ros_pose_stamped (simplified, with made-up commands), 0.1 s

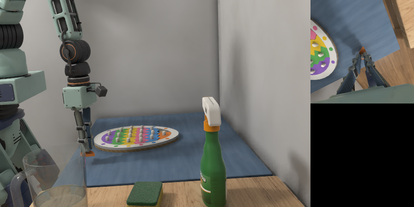R 319 -184 64, 0 -1 -100, -25 -97 1, 11. Base. Camera 542 -1088 373, -1 98 -21, 100 -1 -6
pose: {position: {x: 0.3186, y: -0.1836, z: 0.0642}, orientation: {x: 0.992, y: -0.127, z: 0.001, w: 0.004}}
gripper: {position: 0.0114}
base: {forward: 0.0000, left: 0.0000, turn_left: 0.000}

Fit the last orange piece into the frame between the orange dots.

pose: {position: {x: 0.3480, y: -0.1552, z: 0.0804}, orientation: {x: 0.991, y: -0.131, z: -0.001, w: -0.001}}
gripper: {position: 0.0000}
base: {forward: -0.0001, left: -0.0002, turn_left: 0.000}
